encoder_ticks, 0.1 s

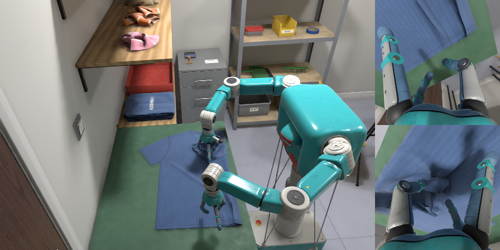R joints 83 33 -77 78 88 -84 62, 518 -102 61, 0 0 -100, 100 -2 0, 51, tips 0 -32 123, 93 0 112, 0 32 123, -96 0 108. L joints 72 57 -59 77 -94 95 -136, 547 330 114, -1 -1 -100, -98 -18 1, 29, tips 0 21 123, 92 0 112, 0 -21 123, -95 0 109. Torso joints 430. Base. Camera 650 1042 1112, -2 -80 -61, -100 6 -4
2998,2422,1177,2934,3052,1093,2756,51,0,-32,123,93,0,112,0,32,123,-96,0,108,2873,2693,1377,2926,981,3130,504,29,0,21,123,92,0,112,0,-21,123,-95,0,109,430,0,0,2048

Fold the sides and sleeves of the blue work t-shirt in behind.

2982,2414,1171,2931,3038,1107,2758,52,0,-32,123,96,0,108,0,33,123,-96,0,108,2873,2693,1377,2926,981,3130,504,29,0,22,123,95,0,109,0,-21,123,-97,0,109,430,0,0,2048
